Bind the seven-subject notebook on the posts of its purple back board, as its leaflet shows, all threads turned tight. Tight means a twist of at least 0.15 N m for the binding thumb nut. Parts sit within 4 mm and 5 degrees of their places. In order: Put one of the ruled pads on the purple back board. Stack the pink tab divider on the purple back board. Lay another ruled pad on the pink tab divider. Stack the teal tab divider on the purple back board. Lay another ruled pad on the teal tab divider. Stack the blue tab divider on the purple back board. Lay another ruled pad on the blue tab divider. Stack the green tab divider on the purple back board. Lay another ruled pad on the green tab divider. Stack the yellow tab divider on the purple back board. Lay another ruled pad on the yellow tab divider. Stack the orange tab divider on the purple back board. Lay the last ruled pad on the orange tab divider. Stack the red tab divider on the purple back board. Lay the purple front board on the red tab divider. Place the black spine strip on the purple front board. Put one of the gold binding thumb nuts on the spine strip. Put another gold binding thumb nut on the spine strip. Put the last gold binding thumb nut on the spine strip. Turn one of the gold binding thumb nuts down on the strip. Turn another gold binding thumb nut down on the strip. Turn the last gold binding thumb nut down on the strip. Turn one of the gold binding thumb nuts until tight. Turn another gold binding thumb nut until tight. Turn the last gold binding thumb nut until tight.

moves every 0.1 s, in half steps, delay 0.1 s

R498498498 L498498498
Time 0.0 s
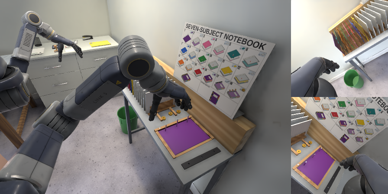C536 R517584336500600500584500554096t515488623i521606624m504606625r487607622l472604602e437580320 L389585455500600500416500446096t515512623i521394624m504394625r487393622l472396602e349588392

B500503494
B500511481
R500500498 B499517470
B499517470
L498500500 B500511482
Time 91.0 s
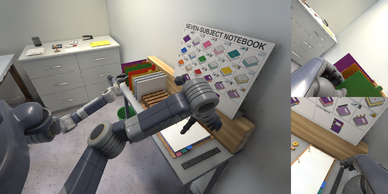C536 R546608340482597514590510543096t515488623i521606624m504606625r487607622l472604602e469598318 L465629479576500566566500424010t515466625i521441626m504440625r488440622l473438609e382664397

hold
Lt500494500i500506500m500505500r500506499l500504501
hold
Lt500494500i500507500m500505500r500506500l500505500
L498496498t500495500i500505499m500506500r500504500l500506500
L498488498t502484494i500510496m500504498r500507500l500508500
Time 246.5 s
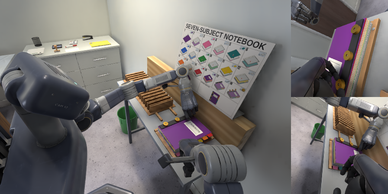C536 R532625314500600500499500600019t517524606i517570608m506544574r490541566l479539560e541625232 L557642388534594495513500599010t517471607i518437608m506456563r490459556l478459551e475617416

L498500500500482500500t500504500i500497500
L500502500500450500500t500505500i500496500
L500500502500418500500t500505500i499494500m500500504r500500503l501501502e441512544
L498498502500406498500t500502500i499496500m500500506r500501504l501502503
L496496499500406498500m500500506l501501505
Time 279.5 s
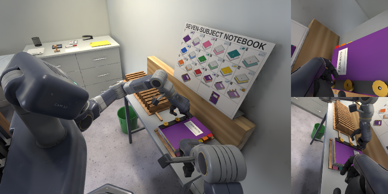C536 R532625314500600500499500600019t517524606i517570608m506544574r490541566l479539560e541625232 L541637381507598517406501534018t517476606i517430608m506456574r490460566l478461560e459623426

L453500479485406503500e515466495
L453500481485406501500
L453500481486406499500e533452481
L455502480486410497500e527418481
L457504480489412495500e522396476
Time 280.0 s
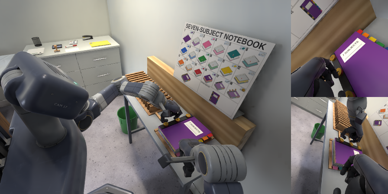C536 R532625314500600500499500600019t517524606i517570608m506544574r490541566l479539560e541625232 L529637376499600506410502455018t517476606i517430608m506456574r490460566l478461560e464615424

L468510487493424496500e521408470
L483516494496442499500e517430471
L492518498496460501500e512450474
L496516499498474502500e509464479
L498508500500486500500e505478487
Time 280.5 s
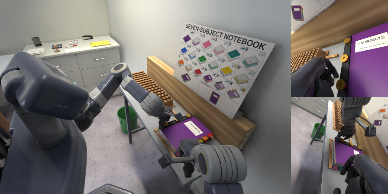C536 R532625314500600500499500600019t517524606i517570608m506544574r490541566l479539560e541625232 L524642373500600500449500414018t517476606i517430608m506456574r490460566l478461560e469593417

L498502500e503494495
Le500498500
hold
Lt499499500i500502500
L498500498t500495500i501505500
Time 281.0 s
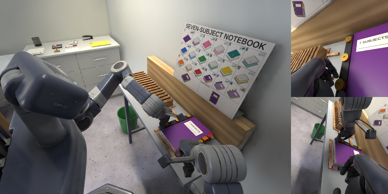C536 R532625314500600500499500600019t517524606i517570608m506544574r490541566l479539560e541625232 L524642373500600501452501412018t517476606i517430608m506456574r490460566l478461560e469590415

L500498498i501505500
L500498498500502500500i501505500
Lt500501500i500505500
L498500500500504500500t500503500i500505500
L498500500500508500500t500501499i500501499
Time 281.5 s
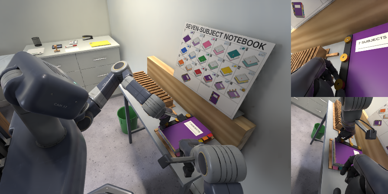C536 R532625314500600500499500600019t517524606i517570608m506544574r490541566l479539560e541625232 L524642373500600501451501413011t517473607i518436608m506456574r490460566l478461560e470590415

L498500500500522500500t500494498i501506497m500500498r500500498l501500499
L498500500498540500500t501488496i502511494m500500497r500500497l501500497
L498498500498566500500t501486495i502513493m500500497e443518544
L500498500500592500500i503513493m500500497r500500497l501500497
L500500500500602500500t501486494i503516492m500500497r500500497e416552555
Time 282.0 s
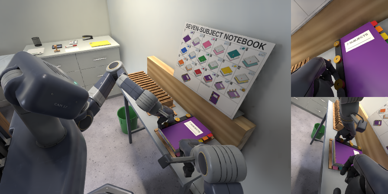C536 R532625314500600500499500600019t517524606i517570608m506544574r490541566l479539560e541625232 L524642373499600500420499440009t517471606i518437608m506456571r490460563l479461557e462592421

L500500500500600500500m500500497l500500498e418552547
L500500498500596498500m500500497r500500497l500500498e438554531
L500500498500594500500
L500500498500592500500m500500497r500499497l500499498
L498500498500594500500
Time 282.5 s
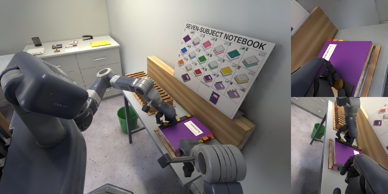C536 R532625314500600500499500600019t517524606i517570608m506544574r490541566l479539560e541625232 L525642373499600500404499529009t518471607i518437608m506456567r490460559l479461554e444607432

L498500498500596500500e526552494
L498500498500600500500m500499498r500499499l500499498
L498500498500606498500
L497500497500610498500e577502466
L497500497500610500500r500499499e583478459
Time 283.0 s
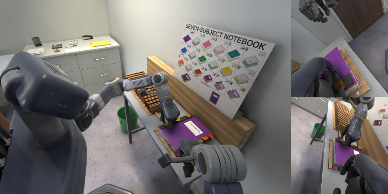C536 R532625314500600500499500600019t517524606i517570608m506544574r490541566l479539560e541625232 L525642372500600500469500595009t518471607i518437609m506455563r490459557l478459551e454620428

L497500497500578500500
L496500499500532498500
Lr499499499l500499500
hold
L498498500500500500500
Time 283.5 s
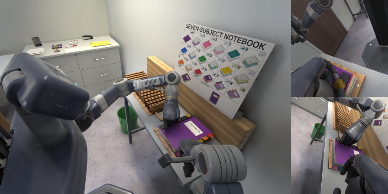C536 R532625314500600500499500600019t517524606i517570608m506544574r490541566l479539560e541625232 L525642372500600500515500599009t518471607i518437609m506455563r490457556l478458551e466618422

hold
hold
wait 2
L498498500500500500500
hold
hold
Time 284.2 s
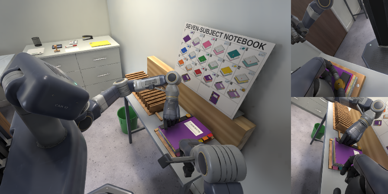C536 R532625314500600500499500600019t517524606i517570608m506544574r490541566l479539560e541625232 L525642372500600499515501599009t518471607i518437609m506455563r489457556l478458551e466618422

hold
L496500499500498498500t500492496i502510495
L496500501502496498500t500499499i500502499
L496500501502490500500t500501500i500499500
L498500502500480500500t500503500i500497500
L498500502500448500500t500504500i500496500
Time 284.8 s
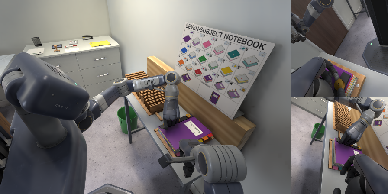C536 R532625314500600500499500600019t517524606i517570608m506544574r490541566l479539560e541625232 L525642372500600500509500600010t518471607i518436609m506455563r489457556l478458551e464618424

L498502502500416500500t500506500i499493500m500500502r500501501l500501501e435502534
L498500502500404498500i499493500m500501506r501503503l501502505
L498498502500402498500t499501499i499497499m500502507r500502506l500501503e425476530
L498498502500402500500m500501507r500501504l501502505
L498498502498404500500m500500505r500500503l500500503
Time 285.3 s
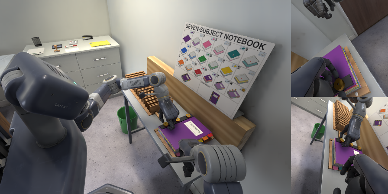C536 R532625314500600500499500600019t517524606i517570608m506544574r490541566l479539560e541626232 L525642373499600501434499575019t517477606i517429608m506457569r490460560l478459554e445613431

L498498500498406498500i500501500r500500502
L496500499500408498500m500499502r500500502l500500502
L496500499500408500500t500500501r500500502e529468488
L498500500498406500500m500500501r500500502e558486480
L500500500498404500500r500500502l501500501
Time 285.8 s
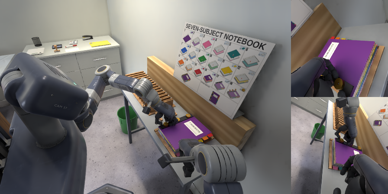C536 R531625314500600500499500600019t517524606i517570608m506544574r490541566l479539560e541625232 L524642373500600500400500495018t517476606i517430608m506456574r490460564l478460558e448602430

L498500502500400500500r500500502
L496500499502400500500e587448442
L497500497502400502500l500501501e583446433
L496498499500426502500
L496498499502466502500
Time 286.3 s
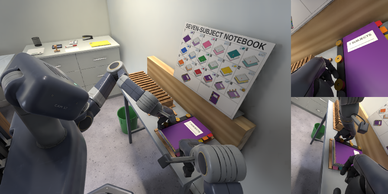C536 R532625314500600500499500600019t517524606i517570608m506544574r490541566l479539560e541625232 L524642373501600500437500422017t517476607i517430608m506457574r490460566l479461559e465590418

hold
L496500499500500500500
hold
Lt500499500i500501500
Lt501495500i501505500
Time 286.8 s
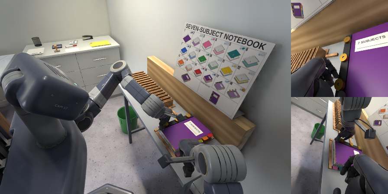C536 R532625314500600500499500600019t517524606i517570608m506544574r490541566l479539560e541625232 L524642373500600500449500414017t517476607i517430608m506457574r490460566l478461560e468589415

hold
L498500502500502500500i501505500
Lt500503500i501505500
L498498502500504500500t500500499i500503499
L498500500500508500500t500493497i501507496m500500497r500499498l501499498
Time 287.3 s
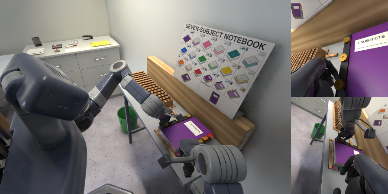C536 R532625314500600500499500600019t517524606i517570608m506544574r490541566l479539560e541626232 L524642373500600500448500414012t517474607i518436608m506457574r490460566l478461560e468589416

L498500498500520500500t501487494i502512493r500500497
L498498500500536500500t501487494i502512493m500500497l501499497
L498498500500562500500t501486494i502515493m500500497r500500497e453534545
L500498500500590500500i503515493m500500497r500500497l500500498
L500498500498602500500m500500497r500500497l500500498
